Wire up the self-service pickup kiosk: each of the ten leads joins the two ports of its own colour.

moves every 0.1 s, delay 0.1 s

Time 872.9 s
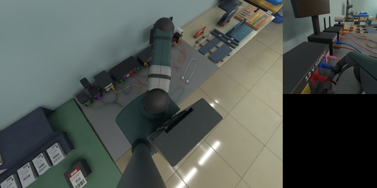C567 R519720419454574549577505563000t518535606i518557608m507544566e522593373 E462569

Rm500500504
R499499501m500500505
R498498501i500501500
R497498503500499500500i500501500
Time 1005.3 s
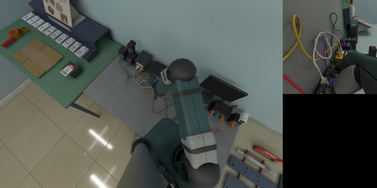C567 R525714366541575552421501561003t516534624i516559625m507545562e531585307 E548569

hold
hold
hold
R501500501499502501500t502528488i505473487
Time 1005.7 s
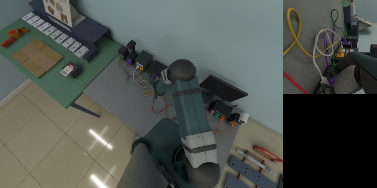C567 R526715368542575552421501562003t516534624i516559625m507545562e532587308 E548569

R502500503497503502500t503532485i506469484
R502499504496503503500t503533485
R502499504495503503500i506468484
R502500503495503502500
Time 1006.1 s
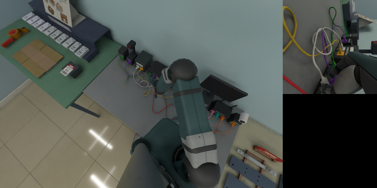C567 R526715369541578547424501565003t516534624i516558625m507545562e532586308 E548569

R502500503496503502500
R502500504496504503500
R501499504496503503500
R501499503497502501500
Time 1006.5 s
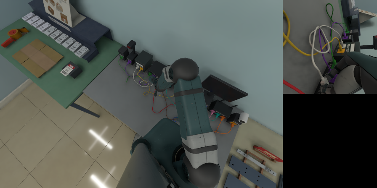C567 R527715371540582541426503568003t516534624i516558626m507545562e533585308 E548569

R502499502499501500500
R503499503
R503500503
R503500501500501500500
